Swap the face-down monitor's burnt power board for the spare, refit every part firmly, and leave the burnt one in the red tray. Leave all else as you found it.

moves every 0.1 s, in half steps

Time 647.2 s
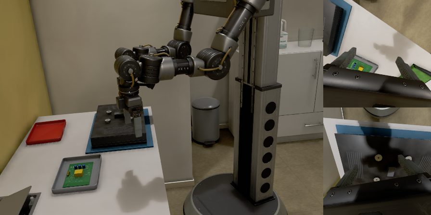C522 R453633606500600500539500408110e515585652 L468619501500600500539500408110e540572529

hold
R496500514500506500500
R494500536500516500500
R486500566500524500500
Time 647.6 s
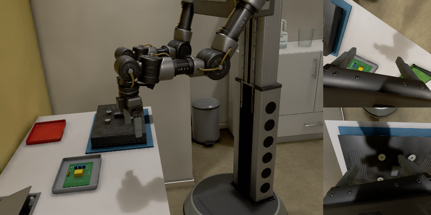C522 R452633610500600500533500406110e515585653 L468619501500600500539500408110e540572529

R483500589500528500500
R479500605500528500500
R479500610500528500500
R478500613500526500500
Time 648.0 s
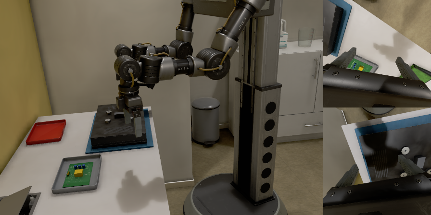C522 R448633630500600499514499401110e518587660 L467619501500600500539500408110e540572529

R476500614500526500500
R478500613502526499500
R476500614503528501500
R476498614503528501500
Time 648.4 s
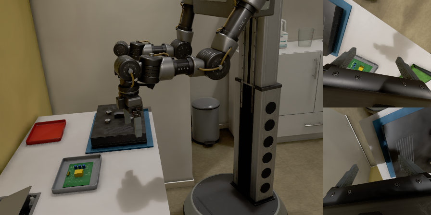C522 R443633652500600500496500400110e518587666 L467619501500600500539500408110e540572529

R478500613500528500500
R476500614500528500500
R476500614501528502500
R478500608503526501500
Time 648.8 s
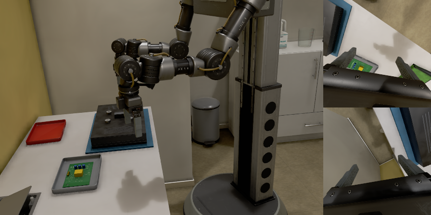C522 R438633673500600499478499402110e516586671 L467619501500600500539500408110e540572529

R480498600502526499500
R484498584502528499500
R489500564500528500500
R492500542501520502500
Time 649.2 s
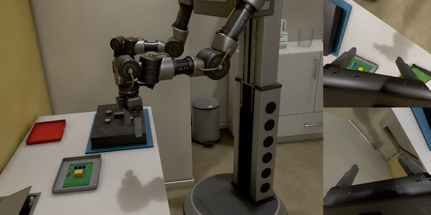C522 R435633689500600499461500408110e511585676 L467619501500600500539500408110e540572529

hold
hold
hold
hold
R500500500500502500500 B500500501
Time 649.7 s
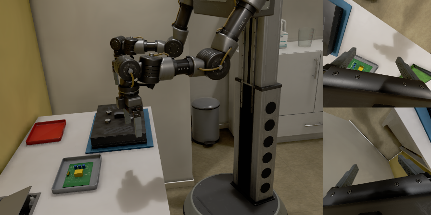C522 R435633690500600500459500409110e511584677 L468619501500600500539500408110e540572529

B500500506
B500500514
B500500525
L502500496 B500500535
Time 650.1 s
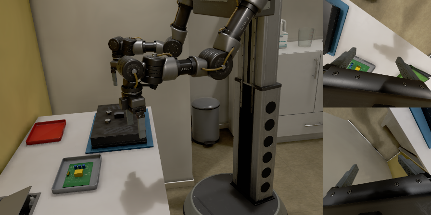C522 R432633685500600500462500408110e509584674 L472619497500600500542500409110e543572527

R500498496 B500500545
B500500553
R501498497500498500500 L502500499 B500500560
R500500500 B500500567
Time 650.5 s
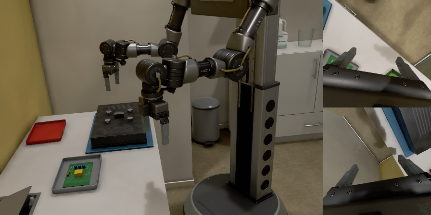C522 R424633662500600500476500403110e501584662 L490619482500600500555500416110e556573522

L502500499 B500500573
R501500497 B500500578
B500500582
L503500501 B500500584
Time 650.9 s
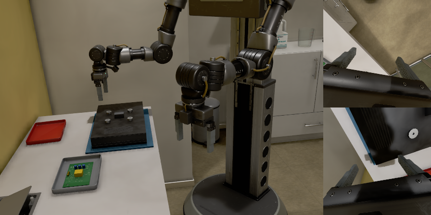C522 R417633626500600500498500400110e492584644 L522619465500600500572500430110e577573519

L503500501 B500500586
B500500585
B500500584
B500500581
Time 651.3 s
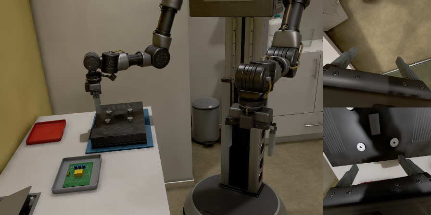C522 R420633585500600500523500403110e488584621 L561619455500600500587500450110e601573521

B500500577
B500500573
B500500567
L498498501 B500500561
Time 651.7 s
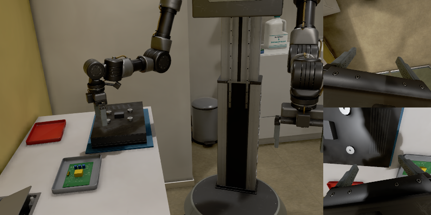C522 R430633552500600500543500410110e489584601 L595619454500600500595500469110e620573527

R498500501 B500500552
B500500543
R498500504 B500500533
L497500499 B500500525
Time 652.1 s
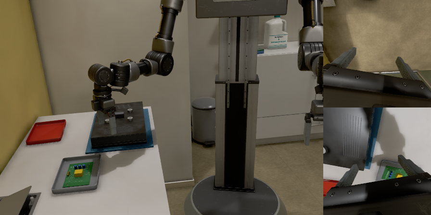C522 R439633533500600500554500416110e491584589 L615619457500600500598500482110e631573533

L497500499 B500500515
R499500503 L496500500 B502500505
B509500500
B520500499
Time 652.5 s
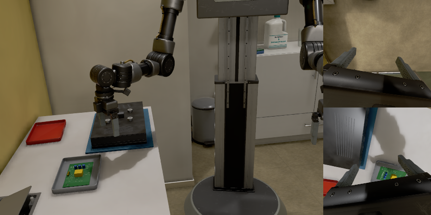C522 R441633529500600500556500417110e492585586 L619619457500600500599500484110e633573533

L500502496 B532500500
B543500499
B553500500
B561500500
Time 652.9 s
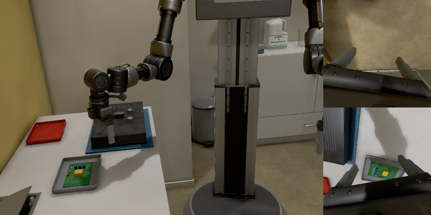C522 R438633512500600500556500417110e489585570 L616619441500600500599500484110e630573517

B566500500
B568500500
B568500500
B566500500
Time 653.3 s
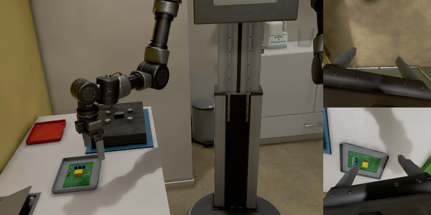C522 R434633485500600500556500417110e485585542 L612619413500600500599500485110e626572489

B562500500
B556500500
B547500500
R500496504500502500500 B537500500
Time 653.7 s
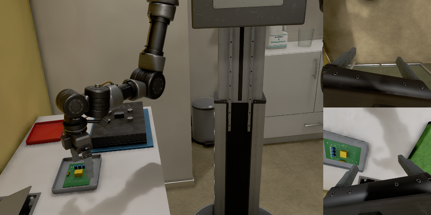C522 R430633461500600500556500417110e481584519 L608620389500600500599500484110e622572466

R500496504 B525500500
B513500500
B504500499
B500500495
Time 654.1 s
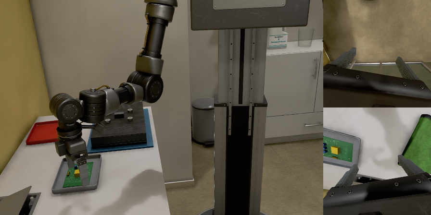C522 R429633454500600500555500417110e480584512 L607620383500600500599500484110e621572459

B499500489
B499500483
B500500478
R498502501 L497500499 B500500474
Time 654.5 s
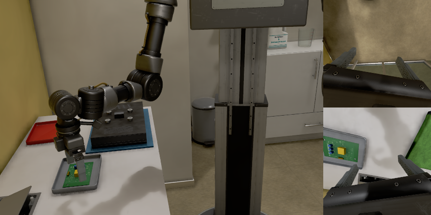C522 R426633461500600500552500415110e479584516 L601619382500600500598500480110e618573457

B500500469
L498498501 B500500464
B500500458
B500500454
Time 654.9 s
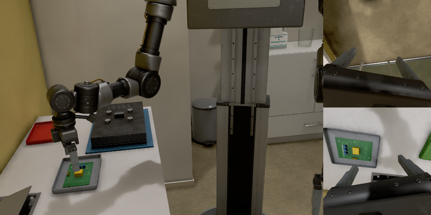C522 R418633476500600500543500410110e477584526 L584619380500600500596500470110e609572453

B500500450
R498500501 B500500446
B500500441
L498500501 B500500437
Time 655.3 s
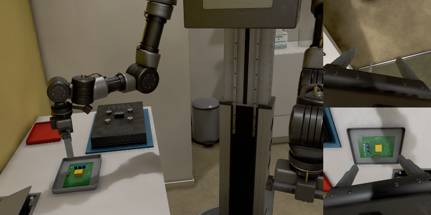C522 R410633500500600500529500404110e476584540 L559619379500600500590500456110e595572448

L498500501 B500500433
B500500431
R501500502 B500500428
B500500424
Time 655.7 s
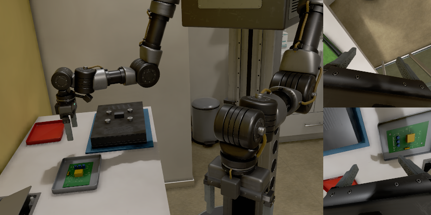C522 R405633532500600500509500400110e478584558 L527619384500600500579500439110e576572444

B500500420
B500500418
B500500416
B500500415
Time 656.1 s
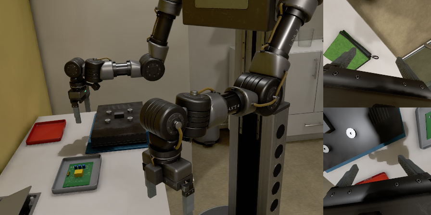C522 R408633571500600500486500401110e485584579 L492619399500600500563500422110e554572446

B500500413
B500500412
R501498502 B500500410
L499498503 B500500409
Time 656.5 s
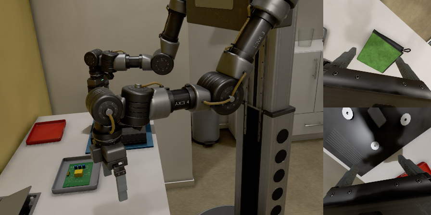C522 R421633611500600500461500408110e497584600 L459619423500600500542500409110e530572453

B500500409
B500500407
L502500499 B500500407
B500500409
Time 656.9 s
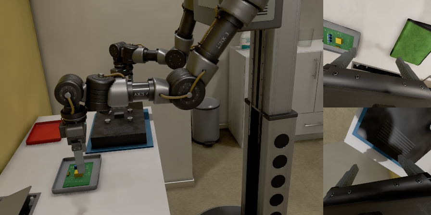C522 R445633647500600500439500421110e515584617 L432619456500600500516500401110e509572466

B500500409
B500500410
B500500412
B500500414
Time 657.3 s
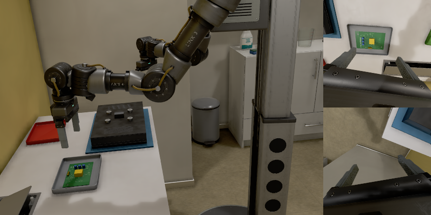C522 R477633676500600500420500440110e537584628 L415619494500600500490500400110e492572484

B500500416
B500500417
B500500420
R500500500 B500500423
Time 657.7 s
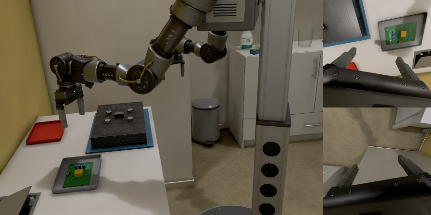C522 R511633694500600500408500460110e558584633 L409619532500600500467500406110e481572504

B500500425
B500500429
B500500433
R499500498 L499500498 B500500436
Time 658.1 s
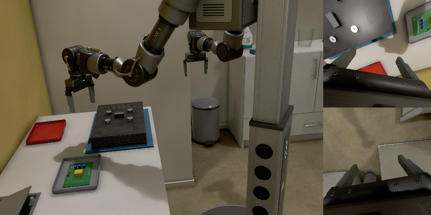C522 R544633703500600500402500480110e578584634 L410619565500600500448500414110e475572523

B500500440
B500500445
B500500449
B500500453
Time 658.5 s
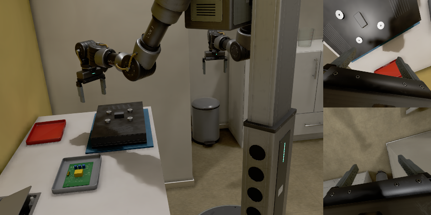C522 R571633705500600500400500496110e593584631 L416619591500600500435500424110e474572539

L501500497 B500500457
B500500462
R498498501 L499500498 B500500467
B500500473
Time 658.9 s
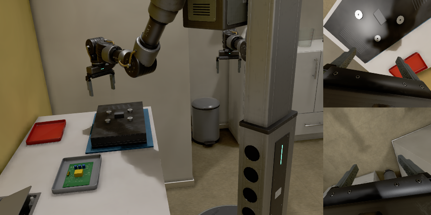C522 R590633703500600500400500507110e603584628 L423619608500600500427500432110e474572549

R497498499 B500500477
L499500498 B500500482
R497500499 L498500497 B500500487
B500500493
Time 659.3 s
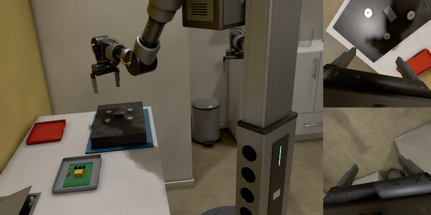C522 R598633702500600500401500513110e608584626 L427619615500600500423500436110e475572555

hold
hold
hold
hold
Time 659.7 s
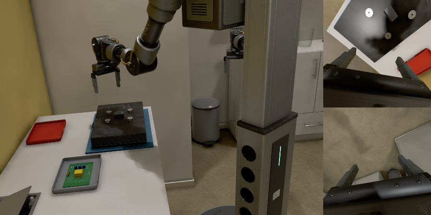C522 R599633702500600500401500513110e608584626 L427619616500600500423500436110e475572555

L499498503501506502500
L496494509502516508500
L495490519502528515500
L492486530503542521500
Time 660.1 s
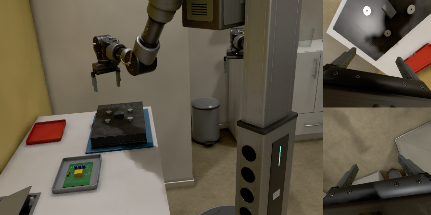C522 R599633702500600500401500513110e608584626 L426619617495600501418497444110e474573554

L490478543506558529500
L487468556507574535500
L486458571508590544500
L486446587504606551500
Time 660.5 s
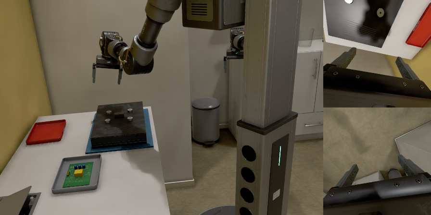C522 R599633702500600500401500513110e608584626 L424613628475596511404477486110e471572552

L501442599501620557500e456482489
L520442602497632562500e453480488
R502500499 L548452597492642565500e449478484
R502500499 L567462586488646570500e441472483
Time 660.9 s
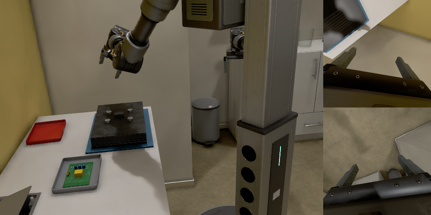C522 R599633702500600500401500513110e608584626 L427602647460583539442444559110e462568550

L577472571483646570500e435462485
L572476555481644574500e431452489
L564480541481642574500
R498500501 L562488526479638575500
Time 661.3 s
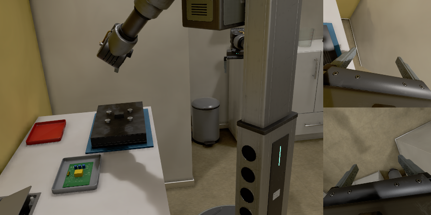C522 R599633702500600500401500513110e608585626 L441598659472572564542450575110e449559548

L563500509475634573500e434420514
L565516487473626569500e442416520
L551532465469618562500e450414522
L531542442466612557500e456414524
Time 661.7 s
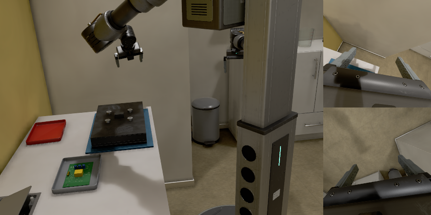C522 R599633702500600500401500513110e608584626 L453600657494576565599494516110e437544551

L505546425463604552500e459416517
L481546409463596547500e463418512
L464542396462588541500e467420508
L449534391461580532500e471422506
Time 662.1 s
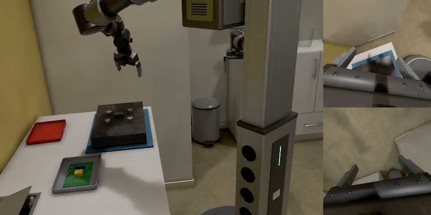C522 R599633702500600500401500513110e608584626 L451609641503590544584522451110e430528554

L440524387462572527500e474428504
R502498499 L433514391464562521500e479434503
L434506395464552517500e483440498
L437500405468544512500e488448503
